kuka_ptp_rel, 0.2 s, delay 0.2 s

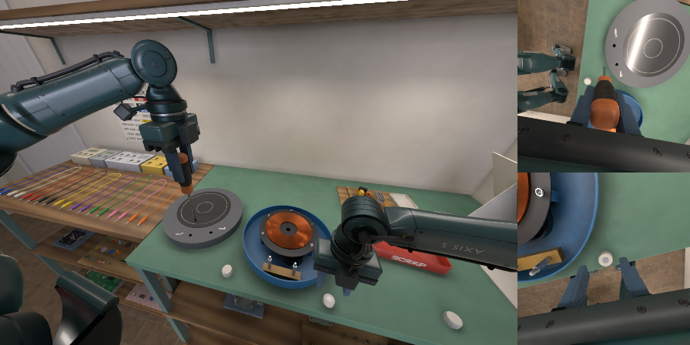R joints 91 27 -98 115 -92 82 84, 365 -53 68, 0 1 -100, 8 -100 -1, 45. L joints 124 67 -95 111 113 -110 144, 369 310 286, 0 0 -100, 99 11 0, 29. Torso joints 335. Base. Camera 114 32 487, 80 30 -51, 35 -94 0

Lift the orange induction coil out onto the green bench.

R: PTP_REL {A1 -0.32, A2 -7.22, A3 0.86, A4 -14.78, A5 1.02, A6 1.04, A7 -7.54}
R: GRIP(56.2)
L: PTP_REL {A1 0.07, A2 0.05, A3 0.04, A4 0.14, A5 0.06, A6 -0.03, A7 0.11}
L: GRIP(0.0)
